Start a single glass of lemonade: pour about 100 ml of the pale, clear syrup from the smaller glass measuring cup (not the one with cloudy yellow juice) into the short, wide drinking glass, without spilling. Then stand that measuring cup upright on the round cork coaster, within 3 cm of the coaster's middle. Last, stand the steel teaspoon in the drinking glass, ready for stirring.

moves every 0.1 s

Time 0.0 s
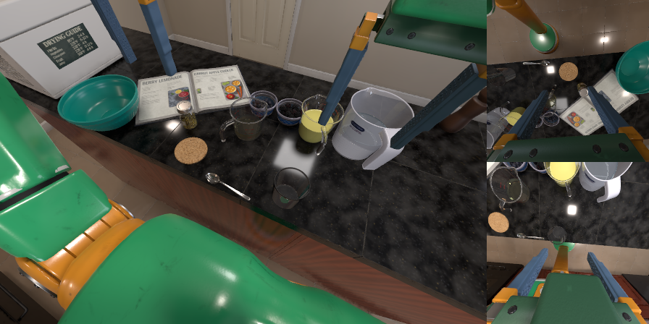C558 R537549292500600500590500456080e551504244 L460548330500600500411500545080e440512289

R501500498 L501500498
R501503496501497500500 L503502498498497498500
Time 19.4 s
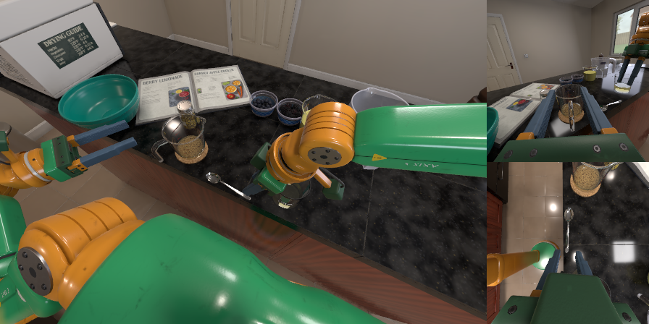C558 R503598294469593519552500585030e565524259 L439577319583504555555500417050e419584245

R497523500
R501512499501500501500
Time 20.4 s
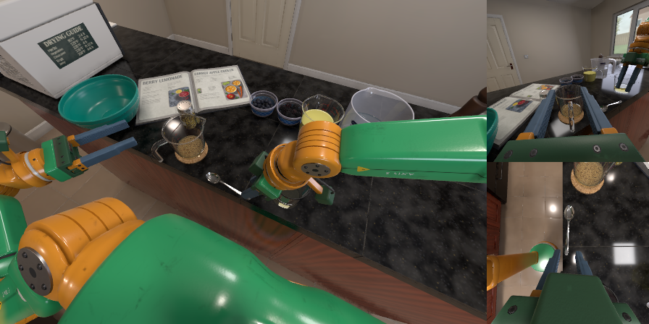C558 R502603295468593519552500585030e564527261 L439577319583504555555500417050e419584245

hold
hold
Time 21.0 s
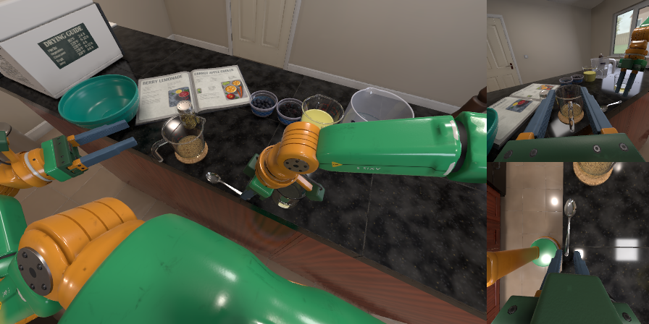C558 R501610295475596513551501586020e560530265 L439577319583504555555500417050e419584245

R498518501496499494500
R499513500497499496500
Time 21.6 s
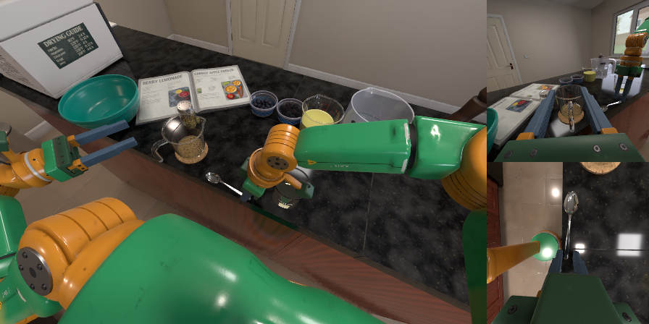C558 R501614296480597510550502587020e555534268 L439577319583504555555500417050e419584245

hold
R500500499
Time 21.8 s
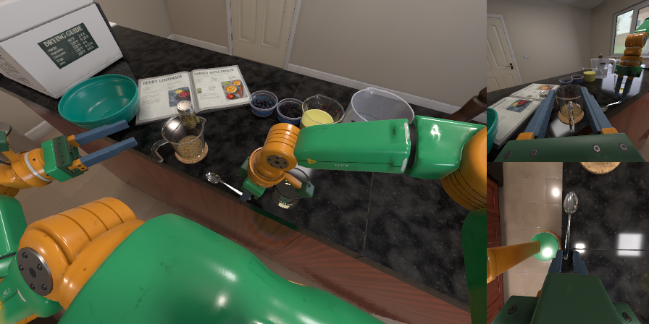C558 R501614296480597509550502587020e555534268 L439577319583504555555500417050e419584245

hold
R500502498e497498500
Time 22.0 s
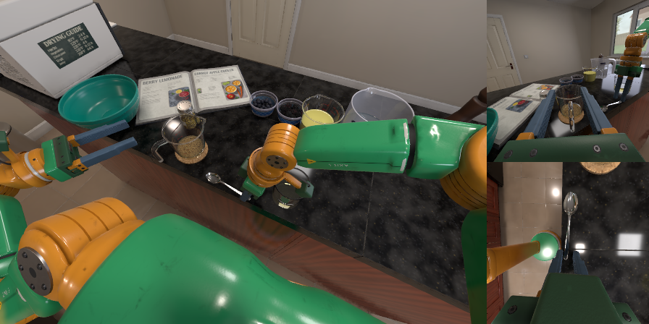C558 R501614296480597509550502587020e555534268 L439577319583504555555500416050e419584245

R501504498
R501504498
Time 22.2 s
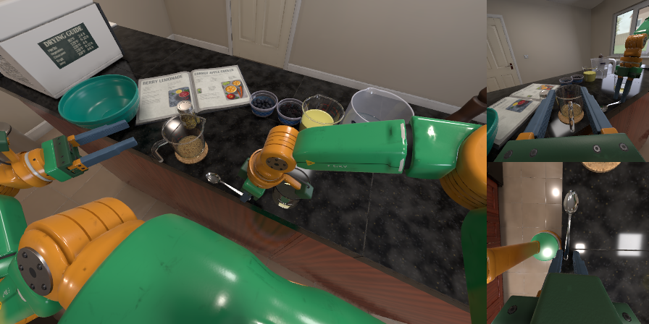C558 R501616296480597509550502587020e554534268 L439577319583504555555500417050e419584245

R501504499
R501504499e501508502
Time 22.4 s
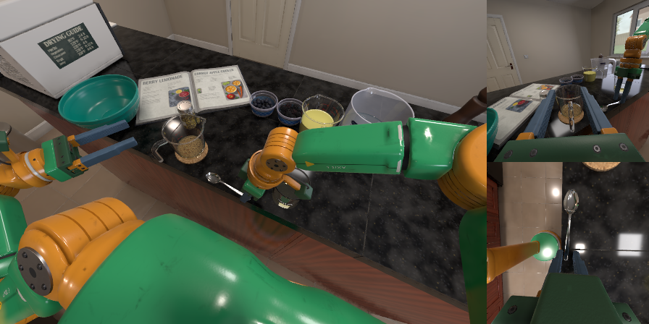C558 R501616296480597509550502587020e554535268 L439577319583504555555500417050e419584245

R501504499e503509502
R500504499e500506502
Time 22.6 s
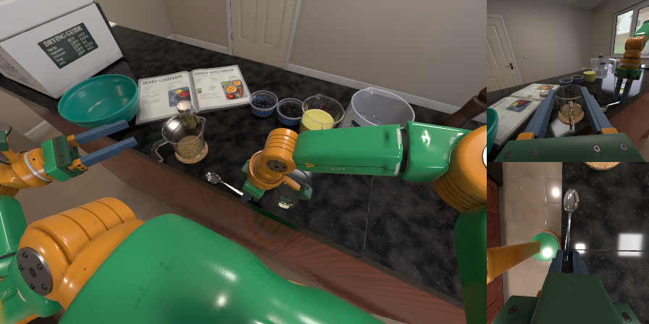C558 R501617296479597509550502587020e555537269 L439577319583504555555500416050e419585245

R501505499
R501500499
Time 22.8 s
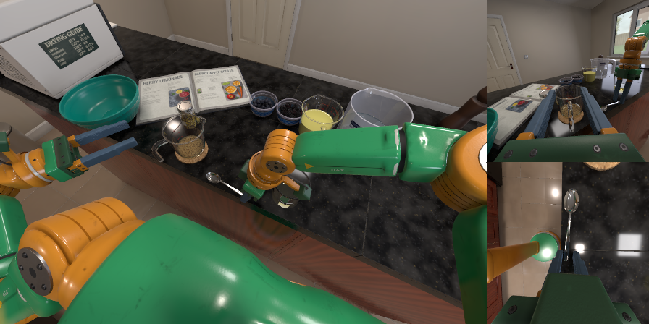C558 R501617296480597510550502587020e555537269 L439577319583504555555500417050e419585246

hold
hold
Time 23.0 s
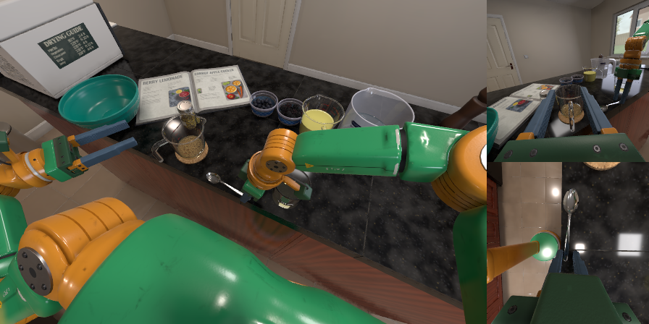C558 R501617296480597509550502587020e555537268 L439577319583504555555500416050e420584245

hold
hold
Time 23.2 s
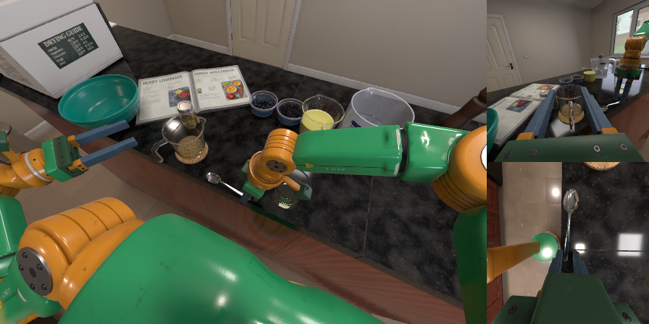C558 R501617296480597509550502587020e555537269 L439577319583504555555500417050e419584245

hold
R500500498500500500480
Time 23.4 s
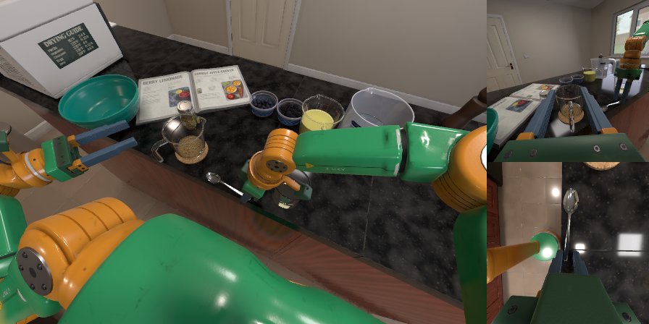C558 R501617296480597509550502587020e555537269 L439577319583504555555500417050e419584245

hold
hold
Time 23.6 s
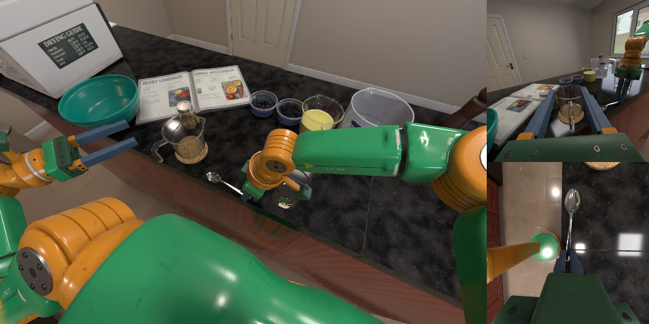C558 R501617296480597509550502587008e555537269 L439577319583504555555500417050e419584245

hold
R501497499
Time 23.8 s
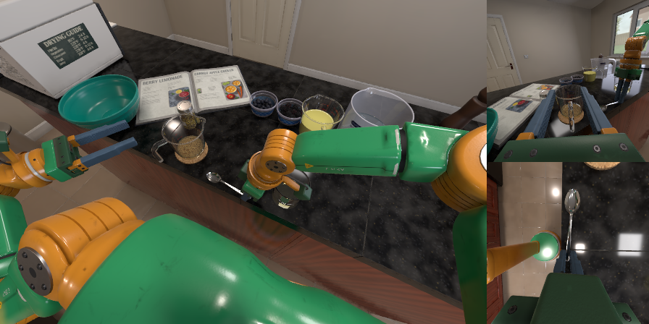C558 R501617296480597509550502587008e555537269 L439577319583504555555500417050e419584245

R501487499
R501476498499502500500
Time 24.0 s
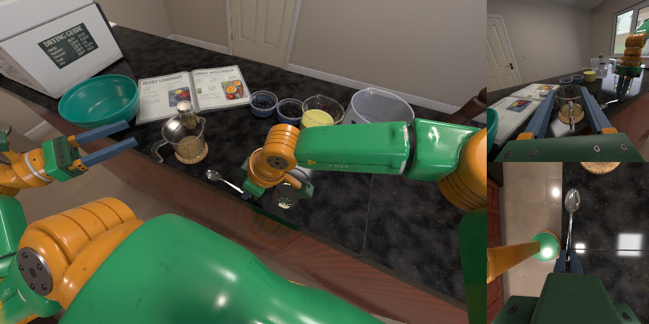C558 R501613296480597509550502586008e556536268 L439577319583504555555500416050e419584245

R502467497496506501500
R502462496492511502500
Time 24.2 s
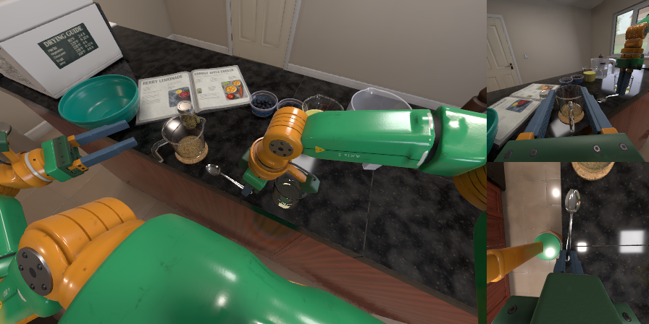C558 R501605295479598507555506583008e557533267 L439577319583504555555500416050e419584245

R503464496488517503500
R503468496485520503500
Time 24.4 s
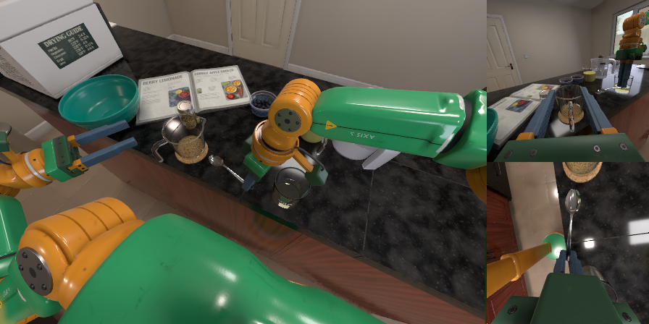C558 R502598295478597500566515574008e557530266 L439577319583504555555500416050e419585245

R503470495484521504500
R503470495484522504500
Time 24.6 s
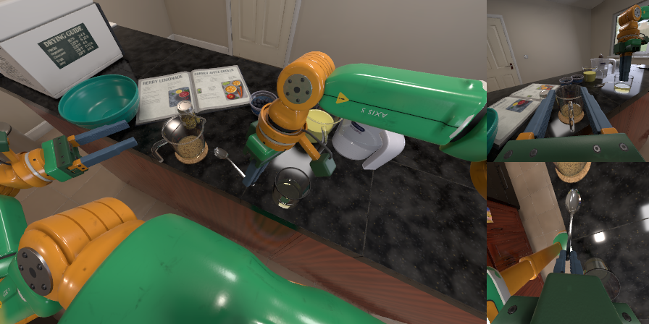C558 R502591294474596492576525560008e557530265 L439577319583504555555500417050e419585245

R503470495484522503500
R503470495484522503500
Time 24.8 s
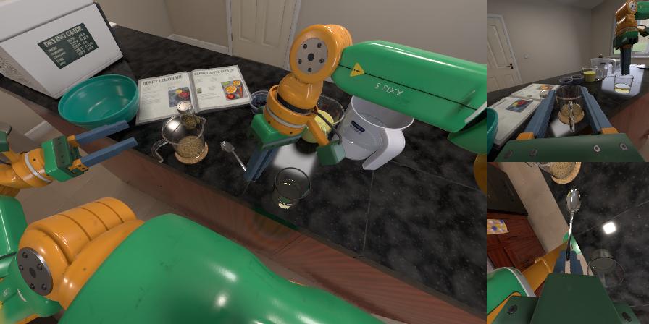C558 R503584294470594485584533543008e557529265 L439577319583504555555500417050e419584245

R502471495484522503500
R503472496484522503500
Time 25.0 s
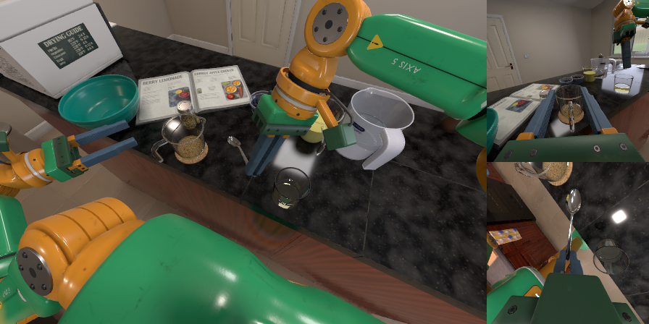C558 R503578293465592480589539524008e556528265 L439577319583504555555500417050e419584245

R504476496484522504500e498496498
R505481496484523504500
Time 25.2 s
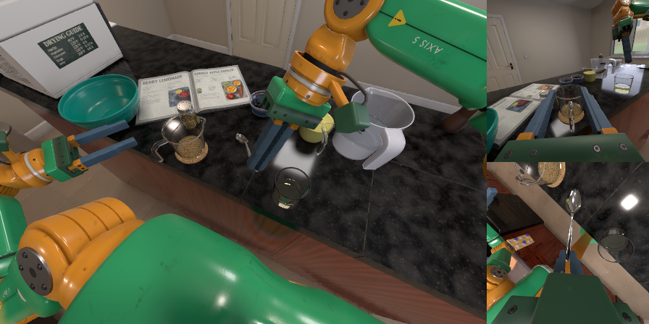C558 R504573293459588475590543504008e556526264 L439577319583504555555500417050e419584245

R506486496484523503500
R507489496484522503500
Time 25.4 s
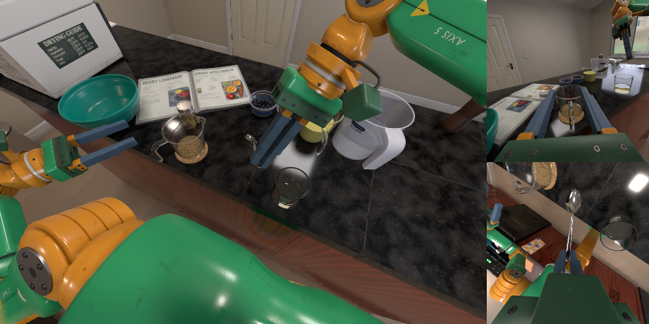C558 R505570293452583473588545483008e558527264 L439577319583504555555500416050e419584245

R507492497484521503500
R508493498484521504500
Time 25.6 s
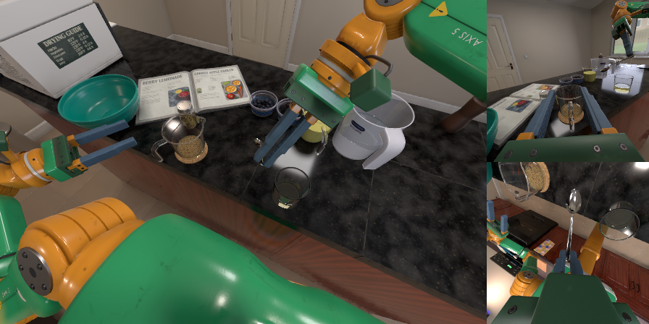C558 R507568292446579471582544464008e560527263 L439577319583504555555500416050e419584245

R508493498485522504500
R508493498485522503500
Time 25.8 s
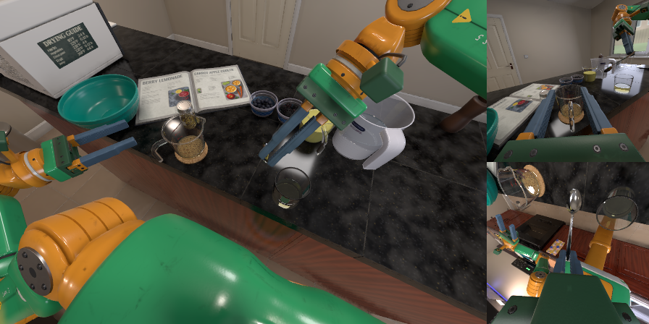C558 R508566292438574472573541445008e564528262 L439577319583504555555500416050e419584245

R508494498485521503500
R507494498484521503500
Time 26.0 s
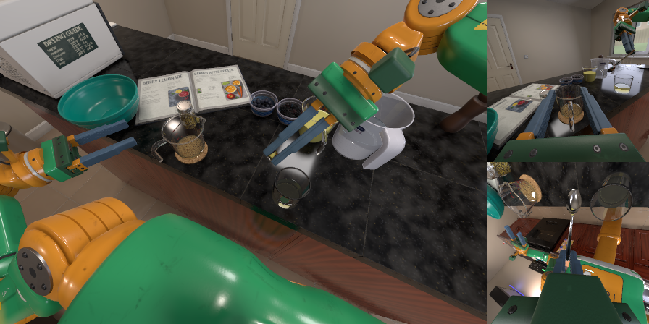C558 R510565292432569474562535430008e568529260 L439577319583504555555500416050e419584245

R507493498484521503500e515498490
R508493499485521503500e515496488
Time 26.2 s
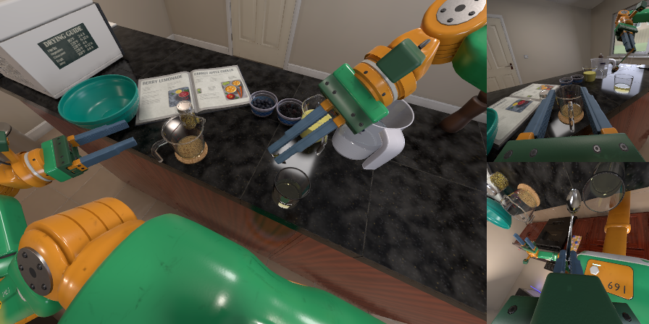C558 R512564293427564478549526417008e572529258 L439577319583504555555500416050e419585245

R508493499485521503500
R508493499485521503500
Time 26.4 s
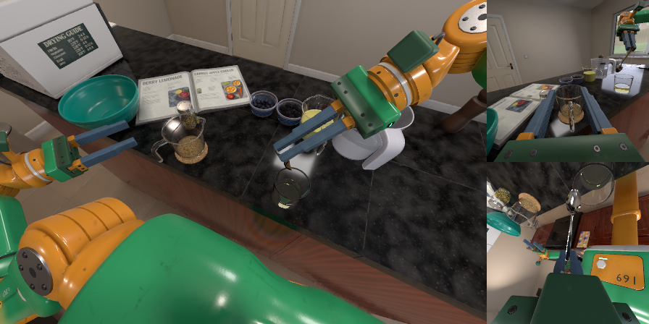C558 R513562293422560483533517407008e575528255 L439577319583504555555500416050e419584245

R508494500486520503500
R507495500488517503500
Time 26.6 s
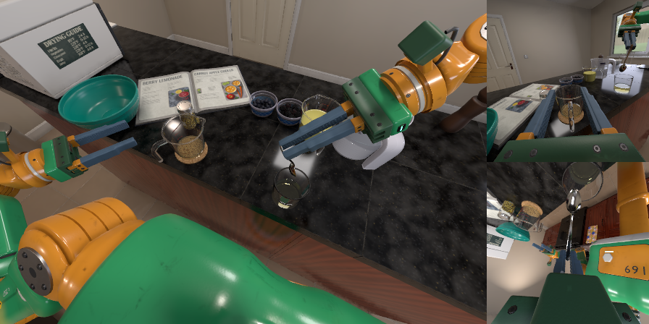C558 R515561293418557489519507402008e579528251 L439577319583504555555500416050e419584245

R505496499491512502500
R503497499494508501500
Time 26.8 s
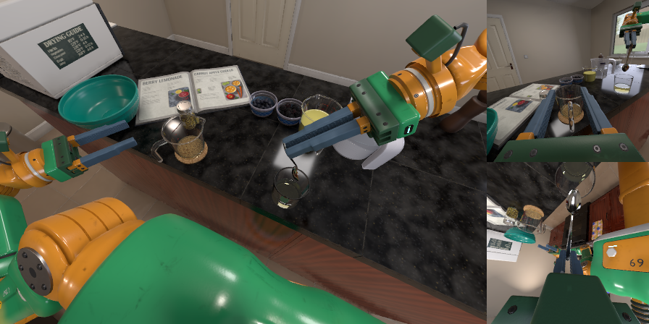C558 R516560294417555492511502401008e580528249 L439577319583504555555500416050e419584246

hold
hold
